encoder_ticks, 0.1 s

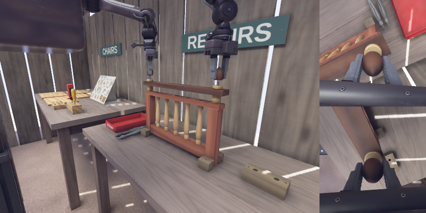R joints 119 40 -129 90 -70 22 -109, 538 -270 373, 0 0 -100, 91 -42 0, 35. L joints 112 23 -120 79 -72 23 107, 569 148 374, 0 0 -100, 61 79 0, 35. Torso joints 828. Base. Camera -38 -539 406, 68 69 -25, 71 -71 0
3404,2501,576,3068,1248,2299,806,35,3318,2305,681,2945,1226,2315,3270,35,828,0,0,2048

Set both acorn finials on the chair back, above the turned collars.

3404,2502,576,3070,1249,2298,808,25,3317,2306,681,2947,1226,2314,3271,25,828,0,0,2048
